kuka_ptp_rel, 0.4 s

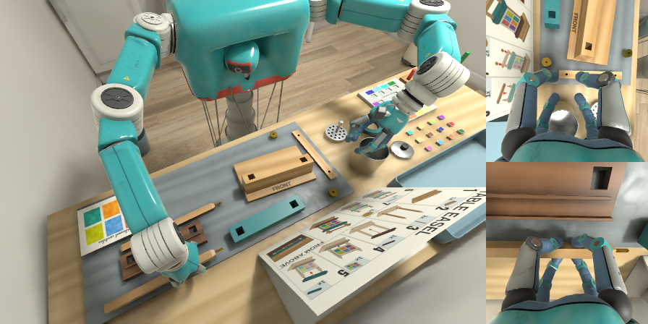R joints 87 44 -94 38 -71 79 139, 629 -374 47, 0 0 -100, 64 77 0, 22, tips 0 -18 122, 19 0 123, 0 17 123, -17 0 123. L joints 85 53 -68 82 -64 74 -83, 532 138 163, -4 -51 -86, -60 -68 43, 39, tips 0 26 123, 26 0 123, 0 -26 123, -26 0 123. Torso joints 372. Base. Camera 772 -273 646, -52 19 -83, 37 93 -2

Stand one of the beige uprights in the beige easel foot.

R: PTP_REL {A1 4.22, A2 7.77, A3 6.49, A4 10.02, A5 7.00, A6 5.34, A7 -4.29}
R: GRIP(7.1)
L: GRIP(39.0)
